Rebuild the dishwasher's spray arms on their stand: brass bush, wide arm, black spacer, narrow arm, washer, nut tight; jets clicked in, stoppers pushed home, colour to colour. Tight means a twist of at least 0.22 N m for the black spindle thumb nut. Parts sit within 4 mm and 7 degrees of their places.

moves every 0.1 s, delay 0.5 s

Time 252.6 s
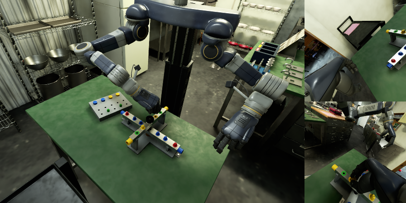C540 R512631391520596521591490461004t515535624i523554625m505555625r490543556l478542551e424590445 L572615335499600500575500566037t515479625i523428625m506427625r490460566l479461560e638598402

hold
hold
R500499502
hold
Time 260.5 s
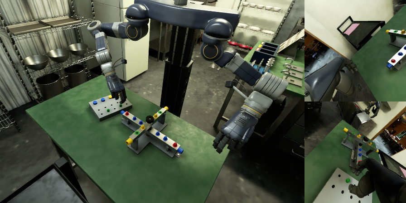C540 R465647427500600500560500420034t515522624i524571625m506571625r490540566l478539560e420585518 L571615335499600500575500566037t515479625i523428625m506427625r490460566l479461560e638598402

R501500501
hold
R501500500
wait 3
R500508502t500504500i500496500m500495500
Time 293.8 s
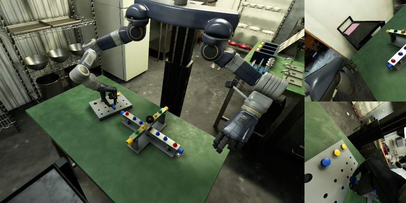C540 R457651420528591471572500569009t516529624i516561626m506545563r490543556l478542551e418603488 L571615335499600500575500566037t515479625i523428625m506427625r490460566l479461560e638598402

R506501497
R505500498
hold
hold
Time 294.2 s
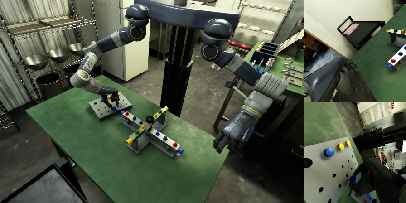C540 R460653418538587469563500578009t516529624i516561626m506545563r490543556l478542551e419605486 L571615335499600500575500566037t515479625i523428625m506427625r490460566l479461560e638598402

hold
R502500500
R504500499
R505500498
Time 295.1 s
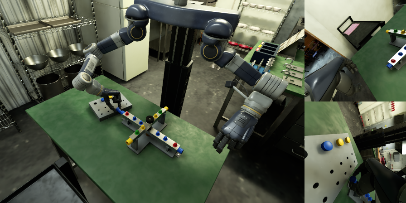C540 R463654416540586469561500579009t516529624i516561626m506545563r490543556l478542551e420607483 L571615335499600500575500566037t515479625i523428625m506427625r490460566l479461560e638598402

R501507500491500488500
R502507499491500488500
R504504496494500493500t501519494i502480492
R506501494t501522493i503477491
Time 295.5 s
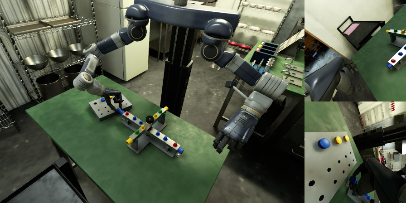C540 R464653415541585468561500579009t517529624i516561626m506545563r490543556l478542551e420607483 L571615335499600500575500566037t515479625i523428625m506427625r490460566l479461560e638598402

R506500494t501525491i504474489
Rt501528489i505471487
Rt501530487i505468484
Rt501531487i503466483
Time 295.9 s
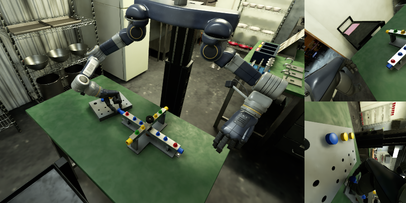C540 R465655415554573458561500579009t518529624i516561626m506545563r490543556l478542551e424613488 L571615335499600500575500566037t515479625i523428625m506427625r490460566l479461560e638598402

R503500498t501524491i503473488
R501500500t500508498i502490497e499498501
R500500502t500499500i501501500e499497503
R500500503t501498500i501502500
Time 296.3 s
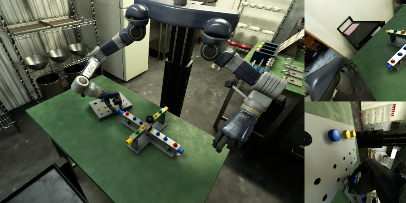C540 R465655414555572458561500579008t518530624i519561626m506545563r490543556l478542551e424613487 L571615335499600500575500566037t515479625i523428625m506427625r490460566l479461560e638598402

R500500502t501497500i501503500
Rt500496500i501503500
Rt499492500i500508500m500499505r500498504l500498504
Rt498495500i499506499m500499506l500499503
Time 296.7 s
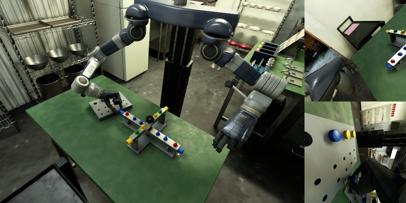C540 R465655414555572458561500579009t518530624i517562626m506545563r490543556l478542551e424612488 L571615335499600500575500566037t515479625i523428625m506427625r490460566l479461560e638598402

Rt498498500i498504499m500500506r500498507l501498506
Rm500500506r500500504l501500503
Rt499501500m500500505r500500504l500500503
Rt499500500i499500500l500500502
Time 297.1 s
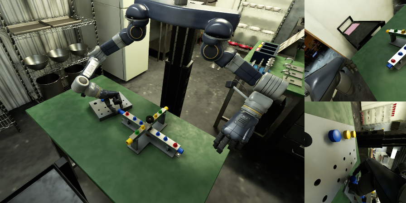C540 R465655414555572457561500579015t518526624i518566626m506545563r490543556l478542551e424612488 L572615335499600500575500566037t515479625i523428625m506427625r490460566l479461560e638598402

Rm500500502r500500502
R499500502
R495500505r500499501l501500501
R490499507r500499501
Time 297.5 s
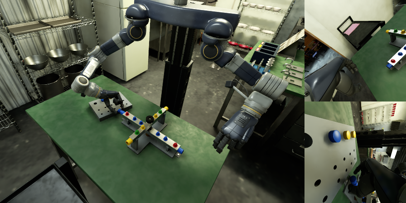C540 R465655414555572458561500579021t516522624i516572625m506544570r490541562l479540556e424612488 L571615335499600500575500566037t515479625i523428625m506427625r490460566l479461560e638598402

R488499501
R489499493
R490499490
R492498490
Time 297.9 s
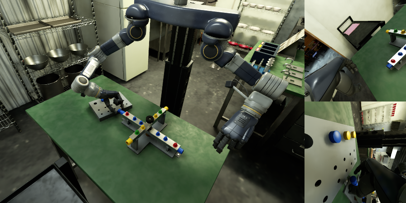C540 R465655415555572458561500579021t515522624i515572625m506544574r490541565l478540558e424612488 L571615335499600500575500566037t515479625i523428625m506427625r490460566l479461560e638598402

R497499493
R502499497
R505499498
R505500498
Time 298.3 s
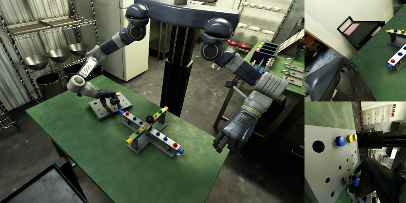C540 R459655413555572458561500579021t515522624i515572625m506544574r490540566l479540559e423611486 L571615335499600500575500566037t515479625i523428625m506427625r490460566l479461560e638598402

R506500496e498498495
R507500495
R509500494
R510499493i498502501
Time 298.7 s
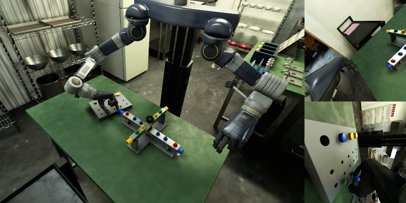C540 R459655411555572458561500579020t515522624i516571625m506544574r490540566l479540559e422610484 L571615335499600500575500566037t515479625i523428625m506427625r490460566l479461560e638598402

R511499493499501499500
R511500492i497504501
R510501493
Ri496504501
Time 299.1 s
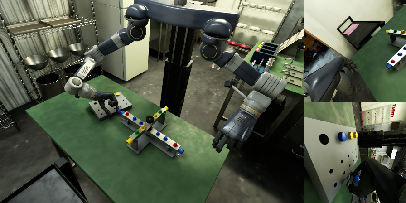C540 R459655410555573458560500580019t515522624i517569625m506544574r490540566l479540559e422610483 L571615335500600500575500566037t515479625i523428625m506427625r490460566l479461560e638598402

R507500496
hold
hold
R509499495i497503500
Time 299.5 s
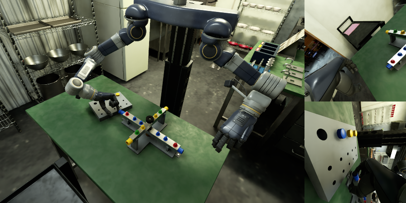C540 R461655409555572458560500580020t515522624i516570625m506544574r490540566l479540559e422610481 L571614335500600500575500566037t515479625i523428625m506427625r490460566l479461560e638598402

R511499494
R511499494
Ri496503500
hold
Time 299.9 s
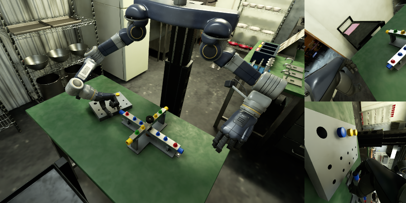C540 R461655409555572458560500580021t515522624i515571626m506544574r490540566l479540559e422610481 L571614335500600500575500566037t515479625i523428625m506427625r490460566l479461560e638598402

Ri496504500
hold
hold
Ri495504500
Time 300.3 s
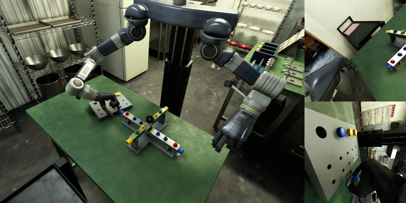C540 R461655409555573459560500580020t515522624i516571625m506544574r490540566l479540559e422610481 L571614335500600500575500566037t515479625i523428625m506427625r490460566l479461560e638598402

Lt500503501i500495502m500504498
Ri495504501 Lt500513502i498484503m499517487
Lt500524500i495474500m500528467
Lt500527498i494475497m501522459
Lt501520497i494484496m501510466
Lm501503486
Lm500501494
Ri495505500 Lm500500497
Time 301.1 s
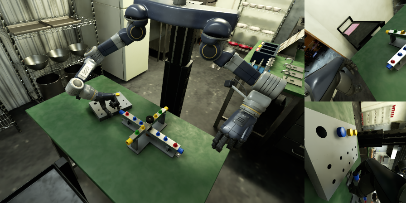C540 R461655409555573459560500580020t515522624i515571625m506544574r490540566l479540559e422610480 L571614335500600500575500566045t515488626i522416628m505440616r490460566l479461560e638598402

R509499495 L502500500t499496501i499504501
R502499501 L499501502500501500500t500489501i500512500
R492498508499503499500 L495501505499502500500t500487501
R481492514502509501500i496503500e497496522 L488501511499504499500t500488500i500508499
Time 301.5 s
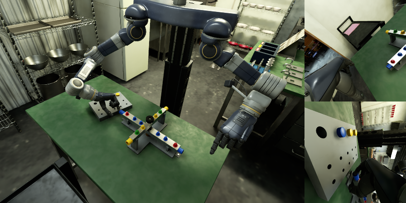C540 R461655409555573459560500580020t515522624i515571626m506544574r490540566l479540559e422610480 L571614335500600500575500566069t515511623i516397625m506457577r490460566l479461560e638598402

R474486516504515504500i500498499e496492528 L479500518499507499500t500489500i500510500
R474484514504517505500i501496499e497492527 L470500525498509498500t500488500i500513500
R478483510504518504500e499493524 L463502530497510498500t500488500i500512500
R480483508505518503500i501498500e499493521 L460503531496512498500t500490500i500510500
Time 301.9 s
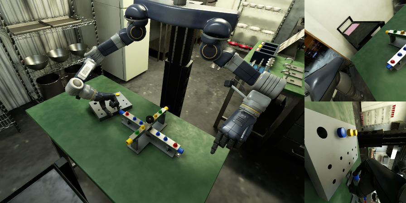C540 R460654409555572458560500580022t515522624i514574626m507544574r490540566l479540559e422610483 L570615336500600500575500566057t515504625i515408626m506457574r490460566l479461560e638598402

R482483507505517503500 L459503532496513498500t500491500i500505500
R482483507506517503500 L458504533497512498500t500498499i500505499e487498478
R481483507506518503500 L458504534497512499500t501482496i502521495m500500498r500500498l500499498e483497476
R482484507506518503500 L458504535496513499500t500499500i500501500m500499500r500500501l501500500e479498474
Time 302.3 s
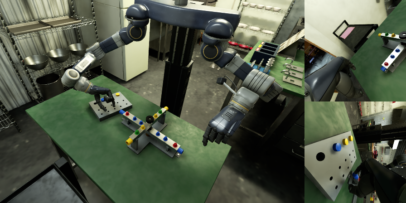C540 R450649415541577451576500565021t515522624i514573625m507544574r490540566l479540559e421607495 L560615344502600497582500557035t515489625i515421625m506457574r490460566l479461560e636599399

R482485507506517502500 L458505535496513499500t501485497i502512497m500500499r500500499l501500499e473498471
R481485506506517502500 L459505534496513499500t499506502i499490502m500500501r500500501l500500501e468497469
R481486506506518501500 L459506533496513499500e463498469
R482486506506518501500 L459507533496512500500l500500501e458498472
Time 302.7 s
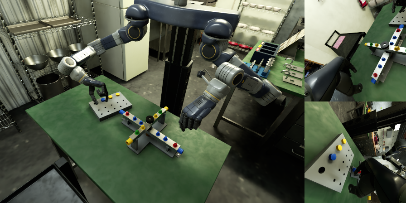C540 R441642417526582449589500545021t515522624i515572625m507544574r490540566l479540559e421604501 L543617356504600492591500542023t515480624i515428625m506457574r490460566l479461560e632598393

R482486506506517501500 L459507534496512500500e454498474
R481487506506517500500 L459508534496513500500e451499478
R481487506506517499500 L459509533496513500500e449499482
R481488506506518499500 L460509534496513501500
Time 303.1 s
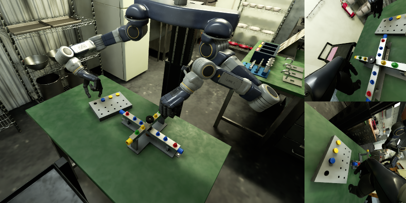C540 R431635420507588454599500515021t515522624i515572625m507544574r490540566l479540559e421599509 L522620373504599484598500521011t515472624i516435624m506457574r490460565l479461559e616597376

R481489506506518499500 L460510534496513501500
R482488505506517498500 L460510533496512501500
R482489505506517498500e497487503 L461511533496512501500
R481490506506518498500e498487504 L461512533496513502500
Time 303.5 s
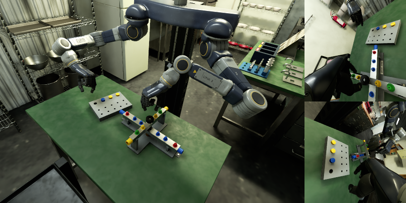C540 R422629423496593462599500488021t515522624i515572625m507544574r490540566l479540559e420594513 L503623388501597477600500501020t515478625i516429625m506457574r490460566l479461560e593596366

R481490506505518497500e498489503 L461512532496513502500
R481491505505517497500e498490502 L461512532496512502500e457499511
R481491505505517497500e498490501 L461512532496512502500e459498513
R481491505505517496500e498490501 L461513532497513502500e462499516
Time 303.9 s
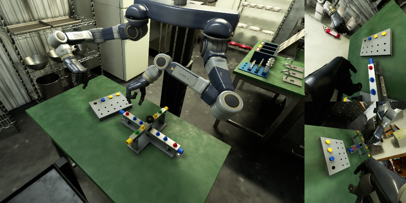C540 R414625426490596472594500465021t515522624i515572625m507544574r490540566l479540559e420591515 L487627400496596472599499485020t515478625i516429625m506457574r490460566l479461560e575596365

R481492506505518495500e498491500 L462514531497513503500e464500518
R481492505504518496500e498492500 L464513529497512503500e468500519
R480492506504517496500e498492500 L467513527497511503500e471500520
R481492506503517495500e498492499 L472512523498509503500e476500519
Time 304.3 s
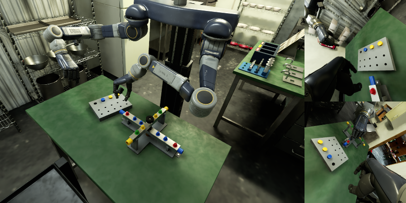C540 R403621429488598485578500438021t515522624i515572625m507544574r490540566l479540559e419584517 L466634417488594467593499464020t515478625i516429625m506457574r490460566l479461560e549596370

R483493505503516495500e498494498 L478512518498507502500
R486495504502512497500e498494498 L487511511499505501500
R491497503501508498500 L494510505500503501500
R497497502501505499500 L499508501
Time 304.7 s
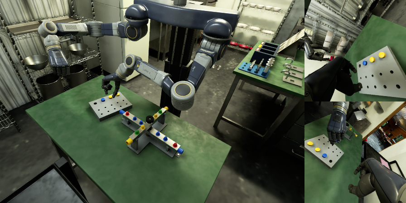C540 R394618432493600495558500419021t515522624i515572625m507544574r490540566l479540559e418580517 L448640430479591465585499447020t515478625i516429625m506457574r490460566l479461560e534595379

L501505500
L501502500
hold
hold
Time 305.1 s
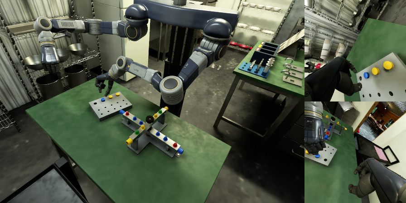C540 R386615434499600499540500408021t515522624i515572625m507544574r490540566l479540559e418578517 L439645437474590465579499439020t515478625i516429625m506457574r490460566l479461560e528596384

hold
hold
hold
L502499500
